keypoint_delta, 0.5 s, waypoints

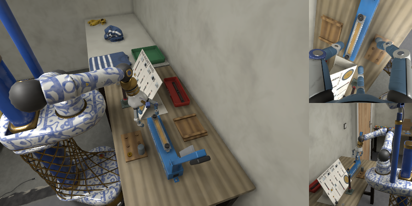R -55 647 587, 31 95 -8, -94 30 -17, 89, tips 0 -53 147, 45 26 147, -45 26 147. Base. Camera 1642, -2 69 72, 100 2 0

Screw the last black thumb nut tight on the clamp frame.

R488494505494503549521492455t500500500i500500500m500501500 B500500500
